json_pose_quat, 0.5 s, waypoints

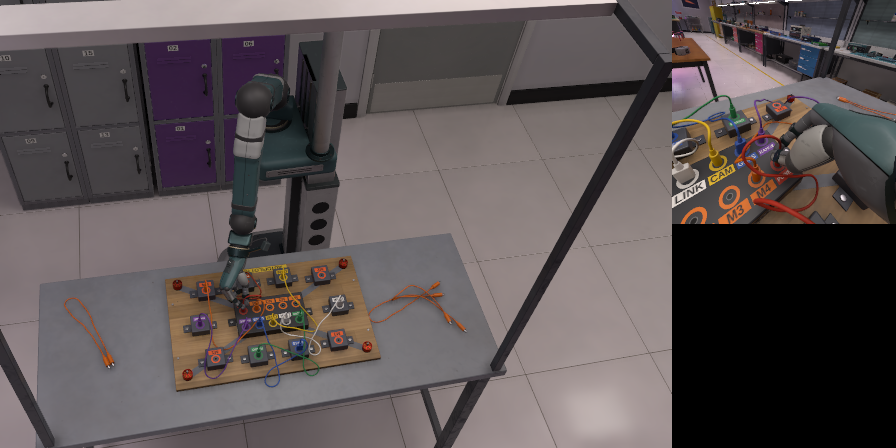R 248 553 75, -30 47 -83, 86 51 -2, 0, tips 17 41 123, 19 54 125, 7 45 63. Base. Camera 456 1681 1846, -24 -59 -77, -96 26 10
{"arm": {"position": [0.248, 0.553, 0.075], "rotation": [0.257, -0.475, -0.830, -0.137], "gripper": 0.000, "thumb": [0.017, 0.041, 0.123], "index": [0.019, 0.054, 0.125], "middle": [0.007, 0.045, 0.063]}, "base": [0.000, 0.000, 0.000]}

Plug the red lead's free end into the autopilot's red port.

{"arm": {"rotation": [0.256, -0.476, -0.830, -0.133], "gripper": 0.012, "thumb": [0.015, 0.026, 0.124], "index": [0.014, 0.067, 0.125], "middle": [0.007, 0.043, 0.071]}}
